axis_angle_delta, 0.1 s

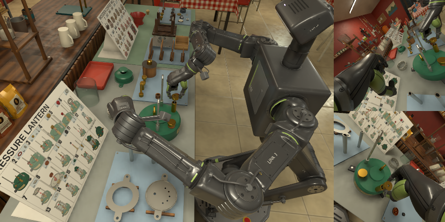R 408 -45 157, 0 0 -100, 99 17 0, 15, tips 16 26 124, 15 67 126, 7 44 65, -11 43 58, -22 40 53. L 563 191 246, 14 -34 -93, -37 85 -37, 28, tips 16 -17 107, 16 -76 108, 6 -44 74, -10 -40 66, -21 -39 59. Base. Camera 408 705 808, 3 -71 -71, -99 -9 5

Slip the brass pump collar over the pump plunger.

right position: 0.1 0.0 -0.3; gripper: 0.1; thumb: 0.1 0.6 -0.1; index: 0.1 -0.6 -0.1; ring: 0.1 -0.1 0.0; little: 0.0 0.0 0.0
left rotation: 1.00 0.06 0.03 0.1; gripper: 2.8; thumb: 0.0 0.0 0.0; middle: 0.0 0.0 -0.1; little: -0.1 0.0 0.0
base: 0.0 0.0 0.0
